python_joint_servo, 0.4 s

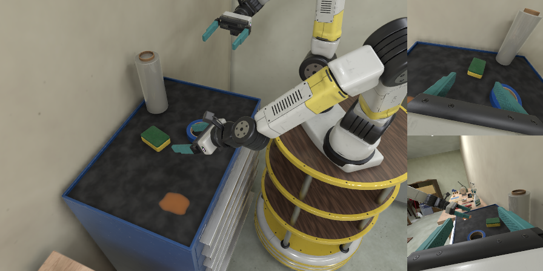R joints 42 -6 -9 135 76 84 44, 451 -236 266, 71 69 -13, 70 -72 1, 110. L joints 32 19 31 120 76 27 57, 646 55 121, 56 -63 -54, -74 -67 0, 93. Camera 713 699 819, -13 -67 -73, -97 24 -5
right.servo_j([0.733, -0.097, -0.162, 2.352, 1.331, 1.467, 0.760])
right.gripper.move(0.110)
left.servo_j([0.566, 0.340, 0.548, 2.087, 1.333, 0.469, 0.994])
left.gripper.move(0.093)

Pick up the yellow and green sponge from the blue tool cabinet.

right.servo_j([0.733, -0.097, -0.162, 2.352, 1.330, 1.469, 0.760])
left.servo_j([0.244, 0.544, 0.387, 1.821, 0.984, 0.420, 1.343])
